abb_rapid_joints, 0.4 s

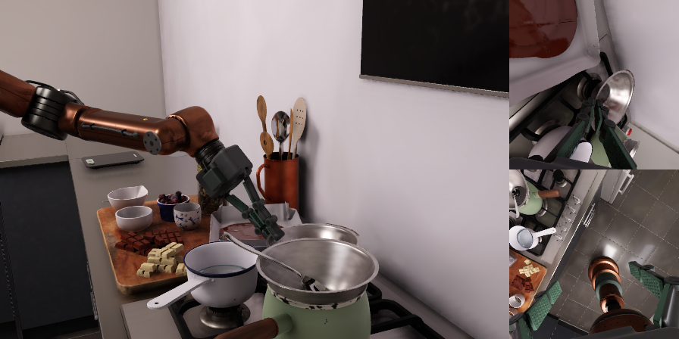R joints 99 35 -71 80 -78 97 -114, 510 25 1313, 0 0 -100, 0 -100 0, 138. L joints 24 53 -23 82 50 -46 101, 722 514 1012, 68 -8 -73, 72 -8 69, 4. Torso joints 592. Camera 1047 -319 1388, -38 89 -27, 92 39 -2
T_ROB_R: MoveAbsJ [99.3,35.0,-71.3,79.7,-77.5,96.9,-113.8], vmax, fine, tool0;
T_ROB_R: g_MoveTo 138.0;
T_ROB_L: MoveAbsJ [24.2,53.0,-23.2,82.0,50.3,-46.2,100.6], vmax, fine, tool0;
T_ROB_L: g_MoveTo 4.5;
Set_torso [592.2];

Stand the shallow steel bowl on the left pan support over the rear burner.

T_ROB_L: MoveAbsJ [24.0,52.7,-23.2,81.6,50.2,-45.7,100.5], vmax, fine, tool0;
T_ROB_L: g_MoveTo 0.0;
